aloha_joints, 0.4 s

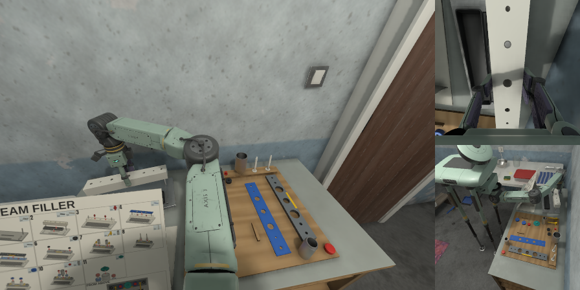R joints 9 101 -88 75 -80 95 -34, 757 294 889, 0 0 -100, 98 17 0, 52. Torso joints 612. Base. Head -9 34. Camera 244 -13 1361, 82 -12 -55, -15 -99 0
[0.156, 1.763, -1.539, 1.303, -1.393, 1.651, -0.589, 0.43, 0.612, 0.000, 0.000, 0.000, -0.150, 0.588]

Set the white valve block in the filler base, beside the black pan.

[0.158, 1.751, -1.548, 1.310, -1.401, 1.638, -0.586, 0.33, 0.612, 0.000, 0.000, 0.000, -0.150, 0.588]
